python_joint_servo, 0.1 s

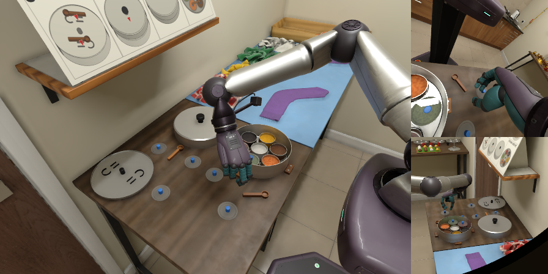R joints 48 80 76 99 -45 84 -103, 412 43 926, -2 -2 -100, -82 57 1, 22, tips 15 28 125, 24 65 125, 6 65 125, -10 40 65, -22 39 60. Torso joints 748. Base. Camera 226 444 1465, 44 -60 -67, -82 -57 -3
arm.servo_j([0.845, 1.404, 1.335, 1.721, -0.790, 1.458, -1.804])
arm.gripper.move(0.022)
arm.move_thumb(0.015, 0.028, 0.125)
arm.move_index(0.024, 0.065, 0.125)
arm.move_middle(0.006, 0.065, 0.125)
arm.move_ring(-0.010, 0.040, 0.065)
arm.move_little(-0.022, 0.039, 0.060)
torso.move(0.748)
base.move(0.000, 0.000, 0.000)

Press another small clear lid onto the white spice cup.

arm.servo_j([0.770, 1.428, 1.300, 1.777, -0.805, 1.263, -1.637])
arm.move_middle(0.006, 0.066, 0.125)
arm.move_ring(-0.010, 0.040, 0.066)
arm.move_little(-0.021, 0.039, 0.060)
